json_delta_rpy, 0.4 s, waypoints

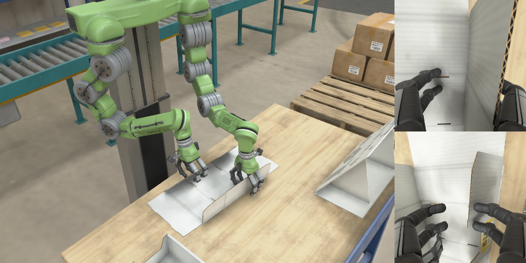R 363 -83 884, 26 0 -97, -97 -1 -26, 45, tips 18 -31 131, 18 30 130, -18 29 130, -18 -31 131. L 502 69 838, 4 0 -100, 100 1 4, 71, tips 18 43 145, 18 -43 145, -18 -43 145, -18 43 145. Base. Camera 1193 -727 1839, -64 52 -57, 66 75 -5

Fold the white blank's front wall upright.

{"right": {"position": {"x": 4.1, "y": -0.6, "z": -2.6}, "rotation": {"roll": 0.0, "pitch": -0.1, "yaw": 0.0}, "thumb": {"thumb_x": 0.0, "thumb_y": 0.1, "thumb_z": 0.0}, "index": {"index_x": 0.0, "index_y": 0.7, "index_z": 0.1}, "middle": {"middle_x": 0.0, "middle_y": -1.4, "middle_z": 0.9}, "ring": {"ring_x": 0.0, "ring_y": -0.1, "ring_z": -0.7}}, "left": {"position": {"x": -5.2, "y": 0.7, "z": -13.7}, "rotation": {"roll": 0.1, "pitch": -0.8, "yaw": 0.1}, "grip": 0.63, "thumb": {"thumb_x": 0.0, "thumb_y": 0.2, "thumb_z": 0.1}, "index": {"index_x": 0.0, "index_y": -8.3, "index_z": 1.2}, "middle": {"middle_x": 0.0, "middle_y": -9.0, "middle_z": 2.0}, "ring": {"ring_x": 0.0, "ring_y": -0.9, "ring_z": 0.0}}, "base": {"forward": -0.2, "left": 0.1, "turn_left": 0.0}}
